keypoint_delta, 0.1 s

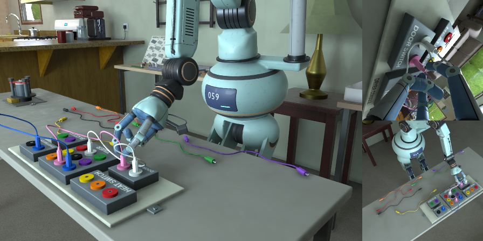R -134 285 708, -52 68 -52, -48 -74 -48, 24, tips 0 29 102, 14 8 146, -14 8 147. Base. Camera 1068, 0 28 96, 100 1 0

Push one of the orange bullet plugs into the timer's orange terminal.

R504495504498496498502502502t500500501i500500500m501500500 B500500500
